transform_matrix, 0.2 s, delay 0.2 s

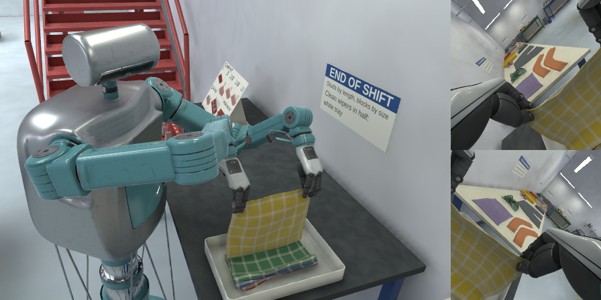R 410 -15 230, 6 -8 -99, 57 -81 10, 0, tips 16 39 125, 22 50 126, 3 47 125. L 584 107 230, 6 -8 -99, -57 82 -10, 0, tips 14 -41 124, 23 -48 125, 4 -47 126. Base. Camera 561 -760 834, -22 84 -49, 97 26 2
right matrix: 0.818 0.572 0.057 0.410 0.575 -0.814 -0.084 -0.015 -0.001 0.101 -0.995 0.230; gripper: 0.000; thumb: 0.016 0.039 0.125; index: 0.022 0.050 0.126; middle: 0.003 0.047 0.125
left matrix: -0.821 -0.567 0.059 0.584 -0.571 0.817 -0.080 0.107 -0.003 -0.100 -0.995 0.230; gripper: 0.000; thumb: 0.014 -0.041 0.124; index: 0.023 -0.048 0.125; middle: 0.004 -0.047 0.126
base: 0.000 0.000 0.000

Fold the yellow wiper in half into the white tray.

right matrix: 0.819 0.572 0.051 0.424 0.574 -0.816 -0.069 -0.034 0.002 0.086 -0.996 0.195; thumb: 0.017 0.058 0.118; index: 0.020 0.037 0.121; middle: 0.004 0.042 0.123
left matrix: -0.821 -0.568 0.052 0.597 -0.571 0.818 -0.076 0.087 0.001 -0.092 -0.996 0.195; thumb: 0.016 -0.058 0.117; index: 0.020 -0.036 0.120; middle: 0.005 -0.041 0.122
